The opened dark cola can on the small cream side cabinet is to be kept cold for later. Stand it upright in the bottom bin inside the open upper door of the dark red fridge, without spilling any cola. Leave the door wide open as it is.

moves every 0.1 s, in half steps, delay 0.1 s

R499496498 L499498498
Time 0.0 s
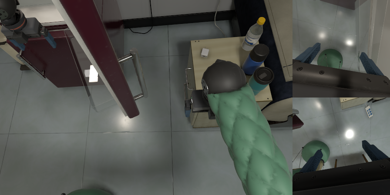C568 R527671303500600500600500503110e551622179 L381676373500600500600500502110e267640322

R499502498 L497502499
R497516497e505522513 L497516497e509524505
R497532497e505540513 L497532497e508540503
R497544499e505550513 L497544499e509550505
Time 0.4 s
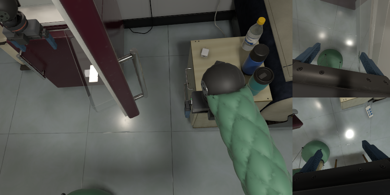C568 R527674303500600500600500503110e551623179 L381679373500600500600500502110e267642322

R499548498e505550513 L499548498e509552505
R499544498e504546511 L499544498e509550505
R499538496e504544511 L497538499e509546505
R497530497e504542511 L497530499e508540503
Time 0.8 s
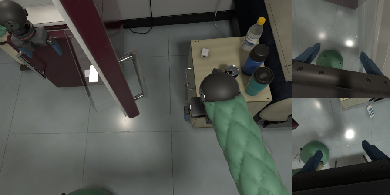C568 R527686303500600500600500502110e551635179 L381690373500600500600500502110e267654323

R497518499e503538514 L499520496e510534503
hold
hold
R499496496
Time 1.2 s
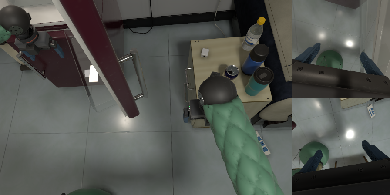C568 R527689304500600500600500503110e551640179 L381693373500600500600500502110e267658322

hold
hold
R499500503502502499486
R500502506503506497500
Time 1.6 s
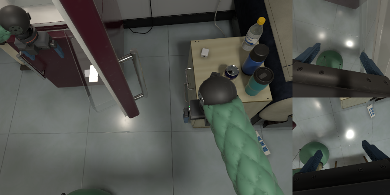C568 R527689303500600500600500502110e551639179 L381693373500600500600500502110e267657322

R501506514507512495500
R502512523508516493500
R506518532511522489500
R509522539515526488500
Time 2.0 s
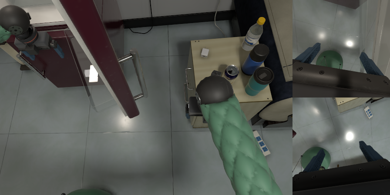C568 R528692309506600505599495490096e551638182 L381693373500600500600500502110e267657322

R510524541515528488500
R509526544515528488500
R509526544516528487500
R509526546516530487500
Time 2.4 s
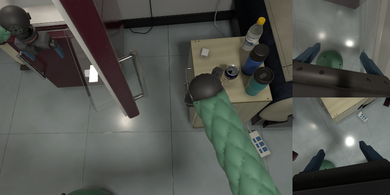C568 R530698318515598512595489470096e551637186 L381693373500600500600500502110e267657322

R511526545516530487500
R512526547516528487500e497490557
R511528549516528485500
R512528551516530485500 L497496499
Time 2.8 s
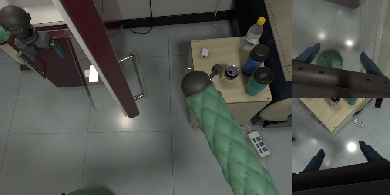C568 R533705328528594518584485449096e550634195 L381693373500600500600500502110e267657322

R512530551516530487500
R513532551516528487500
R514534552516528487500
R513534555516530487500
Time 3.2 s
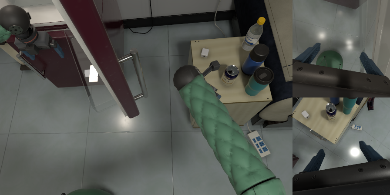C568 R536713340542588521569484429096e549632209 L381693373500600500600500502110e267657322

R514534557516530487500
R514538559516528485500e474488603
R516540562516528485500e468490611
R517542564516530487500e465498615
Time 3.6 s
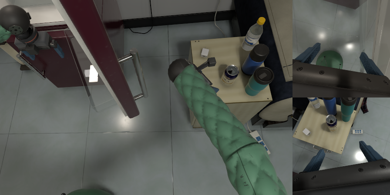C568 R540722353555581519550487414096e545630227 L381693373500600500600500502110e267657322

R522546567516530487500e463506620
R525550570516528487500e460514623
R530554566515526488500
R533556558513524489500
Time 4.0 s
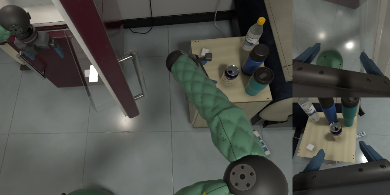C568 R545733368566574514528493404096e538629250 L381693373500600500600500502110e267657322

R538552543511522489500
R538540526510516492500
R530526512507510495500
R519512503505504496500
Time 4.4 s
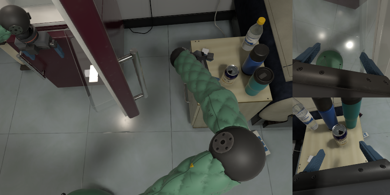C568 R553745376573568509513499401096e533635266 L381693373500600500600500502110e267657322

hold
R502496499
R500494500500500500500
hold
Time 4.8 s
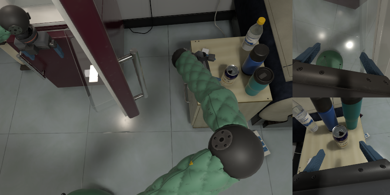C568 R555746377574567509512500401096e533637268 L381693373500600500600500502110e267657322

R499496498
R504502499
R513508501
R527520502
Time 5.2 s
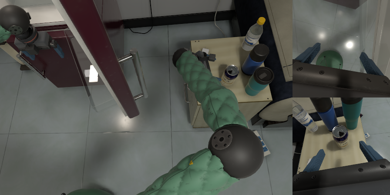C568 R556747377574567509512500401096e533637268 L381693373500600500600500502110e267657322

R540530504
R550538506
R552540506
R551542504e499540530
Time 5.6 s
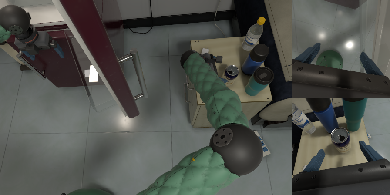C568 R565755379574567509512500401096e535642270 L381693373500600500600500502110e267657322

R549542504e497540531
R541534505500500500500e496538529
R531524503e497532525
R522514500
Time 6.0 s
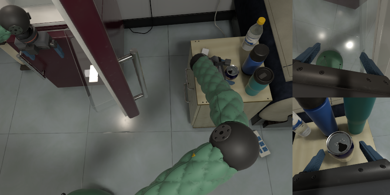C568 R575764380573567508512499401096e536649273 L381693373500600500600500502110e267657322

R513508499
hold
hold
R499496498500500500465
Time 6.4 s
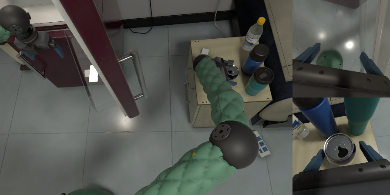C568 R578766380573567508512500401096e536651274 L381693373500600500600500502110e267657322

hold
hold
hold
hold
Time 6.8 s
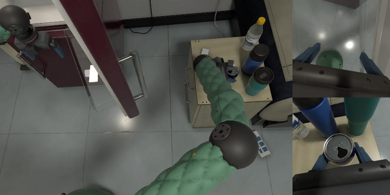C568 R578766380573567508512499401065e536651274 L381693373500600500600500502110e267657322

hold
R499494498500500500496
R499490498
R497482499
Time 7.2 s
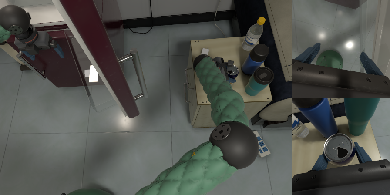C568 R578766380573568508512499401065e536651274 L381693373500600500600500502110e267657322

R495468498
R490456497
R483448496
R476446494
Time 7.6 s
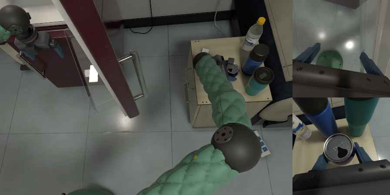C568 R577760380573568508512500401065e537649271 L381693373500600500600500502110e267657322

R474454495
R474462495
R479474495
R486482497
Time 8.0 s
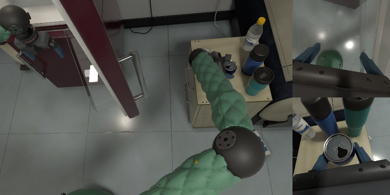C568 R572752379573568508512499401065e536644268 L381693373500600500600500502110e267657322

hold
hold
hold
hold
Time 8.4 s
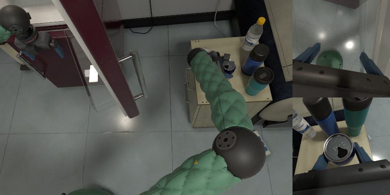C568 R571751379573568508512499401065e536643268 L381693373500600500600500502110e267657322

R497492499
R497488497
hold
hold
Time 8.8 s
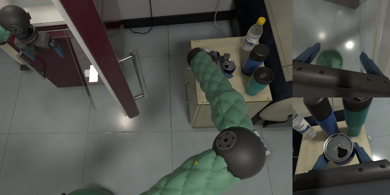C568 R571751379573568508512499401065e536643268 L381693373500600500600500502110e267657322

hold
hold
hold
hold
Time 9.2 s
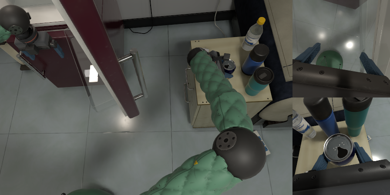C568 R571751379573568508512499401065e536643267 L381693373500600500600500502110e267657322

hold
hold
hold
R496488491502500499500
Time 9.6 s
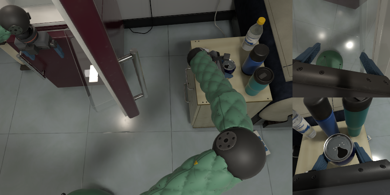C568 R571751379573568508512499401065e536643267 L381693373500600500600500502110e267657322

R493484481
R486476465502498499500e503490486
R482468449
R476458434500498500500
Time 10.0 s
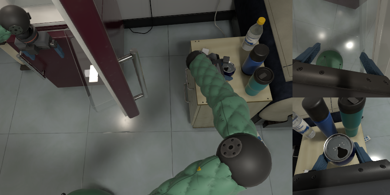C568 R569748374573567510513501401065e538641263 L381693373500600500600500502110e267657322

R471452421500498500500
R466444412499498498500e521476427
R463442411499498498500e515474430
R460438415500498500500e511472429
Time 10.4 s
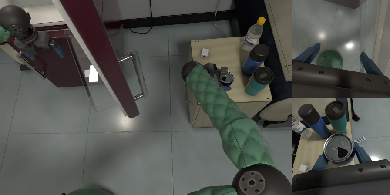C568 R562738357573567512515501401065e543635246 L381693373500600500600500502110e267657322

R458434415500496500500e504470428
R457428418e496464431
R455426423497496499500e490462435
R451422429497496499500e486458441
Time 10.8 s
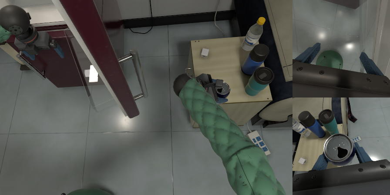C568 R553725340573567514518501402065e544628226 L381693373500600500600500502110e267657322

R448420432500496500500e481456441
R445418438e477458447
R444418440500498500500e473460448
R442416445499496498500e472460451
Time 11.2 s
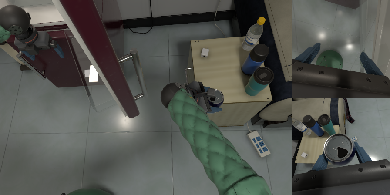C568 R541709326572567516521501402065e540618210 L381693373500600500600500502110e267657322

R439416449499496498500e472462455
R436414452500496500500e471464458
R435414455e469466459
R434414457500498500500e491492465
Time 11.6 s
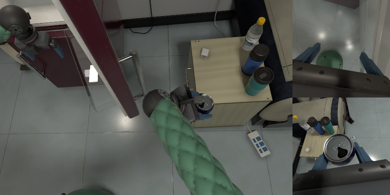C568 R529692315572567519525501403065e534609196 L381693373500600500600500502110e267657322

R430416459498496501500e509512473
R431420461e495498481
R424420461499498498500e474474484
R420420465501498497500e473470491
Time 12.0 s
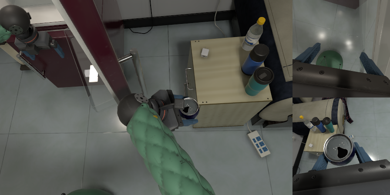C568 R514675307571567520527500404065e532608187 L381693373500600500600500502110e267658322

R418422466500496500500e495492504
R416428466e495492510 L499498498
R415434469500498500500
R408438474500496500500
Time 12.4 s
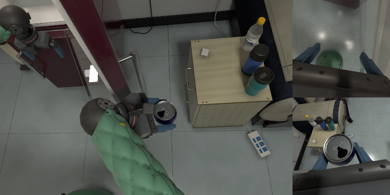C568 R496660299571567522529501404065e528605184 L381693373500600500600500502110e267658322

R398442476500496500500e449448518
R396454481500494500500e473466545
R392464489500492500500e469464553
R393480501500490500500e469464570
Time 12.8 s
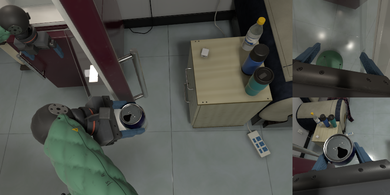C568 R475650295570567525533501406065e520596186 L381693373500600500600500502110e267658322

R395492511500486500500e470470583
R401506526500482500500e466468589
R404518540500480500500e472480610
R412532554500478500500e474486615
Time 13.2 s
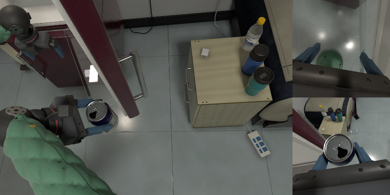C568 R453650299567567532543500410065e512589199 L381693373500600500600500502110e268657323

R423544567498476501500e464484606
R435550575500474500500e463486598
R444554582501474502500e470496600
R454560587501474502500e476506602
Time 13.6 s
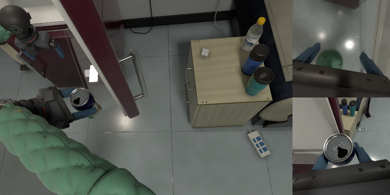C568 R438660314561567543558500419065e506585220 L381693373500600500600500502110e268657322

R465560587500474500500e482514597
R471560584500476500500e489524599
R476554576500478500500e515550610
R481544566500482500500e538574614
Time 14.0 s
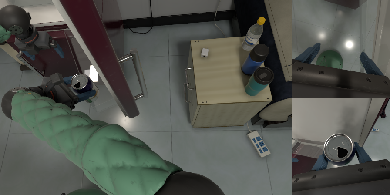C568 R432673333552567553571500430065e502588239 L381693373500600500600500502110e268657322

R487538555501486502500e544584605
R491526538500490500500e532568576
R493514520500494500500e515544550
R492504507e505524530
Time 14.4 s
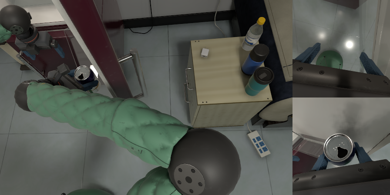C568 R430681343547567557577500437065e510602257 L381693373500600500600500502110e268657322

hold
R497494499
hold
hold
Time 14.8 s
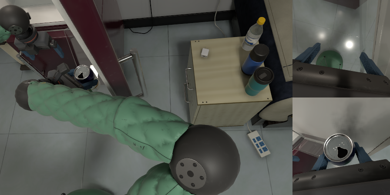C568 R429682344546567558578500437065e511605260 L381693373500600500600500502110e267657322

hold
R497498499
hold
R499496496
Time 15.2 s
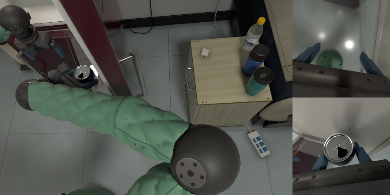C568 R429682344546567558578500437065e511605260 L381693373500600500600500502110e267657322

hold
hold
hold
hold
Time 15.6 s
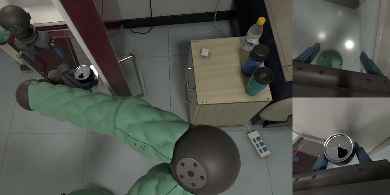C568 R429682344546567558578500437065e511605260 L381693373500600500600500502110e267657322

hold
R500500500e507516519
R504506500e517530526
R510516503e524544534
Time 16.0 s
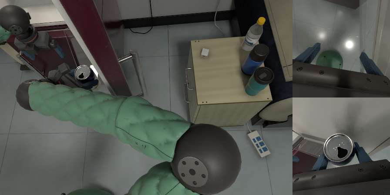C568 R430683344546567558578500437065e513607262 L381693373500600500600500502110e267657322

R515524505502500499500e520540529
R510534503
R504538499
R499540498
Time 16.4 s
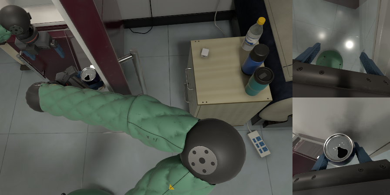C568 R432690345546567558578501437065e516612265 L381693373500600500600500502110e267657322

R499542498
R499542498
R497540497e496524534
R497534497e497522531
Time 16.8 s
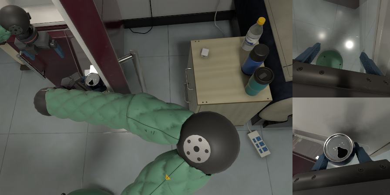C568 R433700345546567558578501437065e515615269 L381693373500600500600500502110e267657322

R499528496
R499516496
R497510499
R497506499
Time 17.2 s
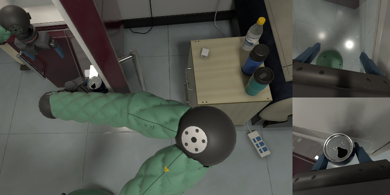C568 R433706345546567558578501437065e515617273 L381693373500600500600500502110e267657322

R497504499
hold
hold
hold
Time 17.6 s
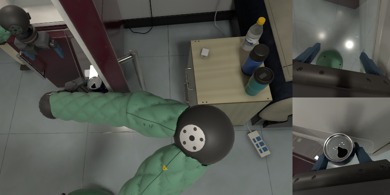C568 R432707345547567558578500437065e514617274 L381693373500600500600500502110e267657322

hold
hold
hold
hold
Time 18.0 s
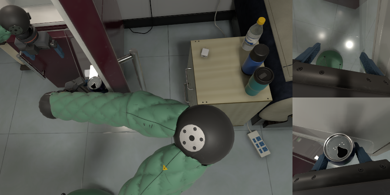C568 R432707345547567558578500437065e514617274 L381693373500600500600500502110e267657322

hold
hold
hold
R499496498500500500500
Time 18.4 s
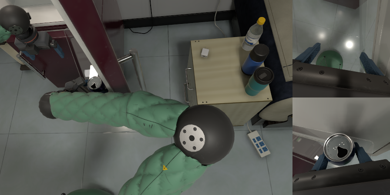C568 R432707345547567558578500437065e514617274 L381693373500600500600500502110e267657322

hold
hold
hold
hold
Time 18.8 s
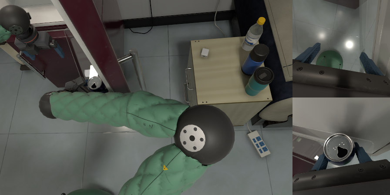C568 R432707346547567558578500437065e514617273 L381693373500600500600500502110e267657322

R497496499500500500515
hold
hold
R499498496
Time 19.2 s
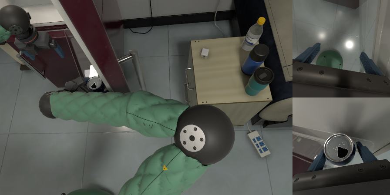C568 R432707346547567558578500437080e514617274 L381693373500600500600500502110e267657322

hold
hold
hold
R496494495
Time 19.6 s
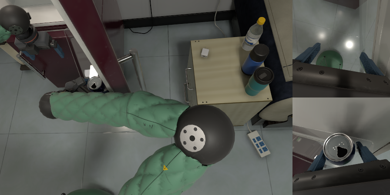C568 R432707345547567558578500437080e514617274 L381693373500600500600500502110e267657322

R494486490
R490474485
R485462482
R480448478
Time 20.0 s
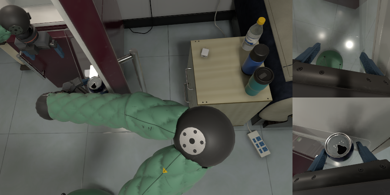C568 R431703343546567558578500437080e514616272 L381693373500600500600500502110e267657322

R478438472e493480483
R474432467e493478483
R475434469
R476434471500500500500
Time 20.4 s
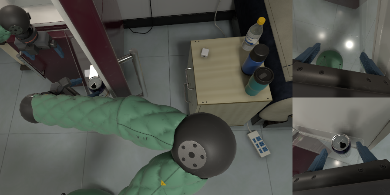C568 R426690337546567558578500437080e512610267 L381693373500600500600500502110e267657322

R479444474
R483454479
R487466484e493494498
R491478488
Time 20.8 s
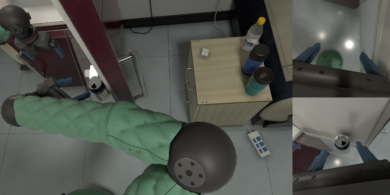C568 R422679332546567558578501438080e510604261 L381693373500600500600500502110e267657322

R495486493
hold
hold
hold
